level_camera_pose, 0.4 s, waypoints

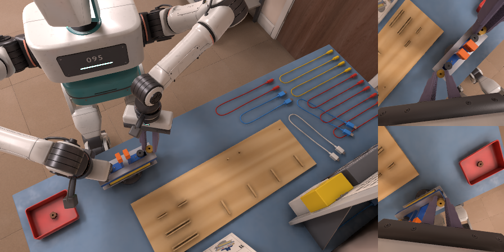R -208 811 239, 2 99 16, -99 0 15, 22. L -61 810 336, -1 99 -16, -99 1 14, 23. Base. Camera 923, 7 89 45, 100 -8 0
R448703310502599516401500515022 L485703334499599484401501514023 B500500500

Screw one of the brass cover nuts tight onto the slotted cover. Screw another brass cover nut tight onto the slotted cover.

R448703310505599514406500535017 L485703334495599486406501535017 B499500500
